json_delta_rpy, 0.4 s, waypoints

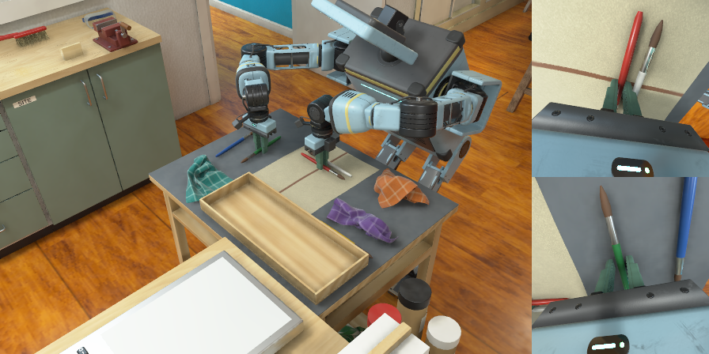R 523 -224 862, -1 0 -100, 12 -99 0, 21. L 447 -6 867, 0 0 -100, -100 1 0, 11. Base. Camera 1425 945 1890, -48 -62 -62, -76 65 -6

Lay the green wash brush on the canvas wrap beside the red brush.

{"right": {"position": {"x": 0.0, "y": 0.2, "z": -0.3}, "rotation": {"roll": 0.1, "pitch": 0.0, "yaw": 0.0}, "grip": 0.14}, "left": {"position": {"x": 0.0, "y": 0.0, "z": -3.0}, "grip": 0.15}}
